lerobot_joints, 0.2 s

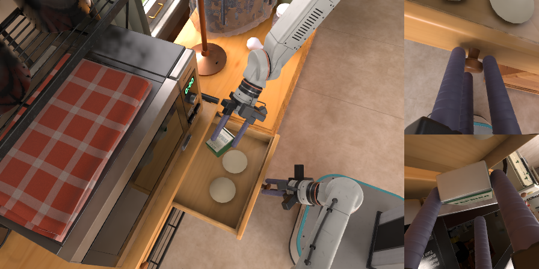R joints 120 11 30 98 -128 18 34, 637 71 255, 21 70 -68, -97 9 -21, 66. L joints 68 45 60 134 -33 103 109, 455 123 118, 72 0 -69, 35 -87 36, 28. Torso joints 727. Camera 481 425 1047, 25 -38 -89, -91 -42 -7
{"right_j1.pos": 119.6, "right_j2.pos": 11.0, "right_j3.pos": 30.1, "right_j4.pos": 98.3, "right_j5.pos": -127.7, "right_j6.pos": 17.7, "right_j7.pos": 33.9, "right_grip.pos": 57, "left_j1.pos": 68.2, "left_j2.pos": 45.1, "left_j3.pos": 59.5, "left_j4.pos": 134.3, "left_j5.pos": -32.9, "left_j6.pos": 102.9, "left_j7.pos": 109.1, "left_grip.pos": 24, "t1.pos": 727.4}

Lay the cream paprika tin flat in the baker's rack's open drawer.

{"right_j1.pos": 112.6, "right_j2.pos": 9.1, "right_j3.pos": 36.4, "right_j4.pos": 92.9, "right_j5.pos": -127.6, "right_j6.pos": 11.0, "right_j7.pos": 25.4, "right_grip.pos": 54, "left_j1.pos": 67.9, "left_j2.pos": 45.1, "left_j3.pos": 59.0, "left_j4.pos": 134.5, "left_j5.pos": -33.5, "left_j6.pos": 103.3, "left_j7.pos": 109.1, "left_grip.pos": 13, "t1.pos": 727.2}
